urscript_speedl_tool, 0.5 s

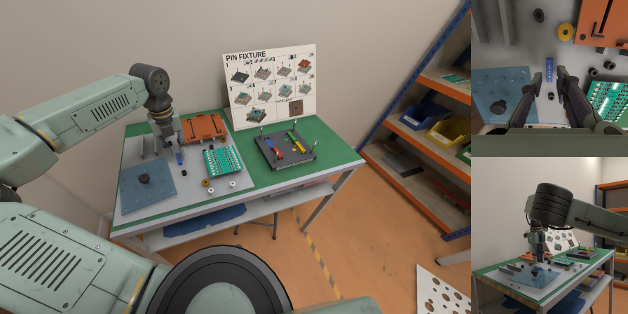R -210 440 429, 0 100 0, 92 0 39, 27. Base. Camera 502, 0 74 67, 100 0 0

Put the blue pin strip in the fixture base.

speedl(in_tool([0.002, 0.001, 0.031, 0.00, 0.00, 0.02]), a=5)
rq_move(199)
set_base([0.000, 0.000, 0.000])
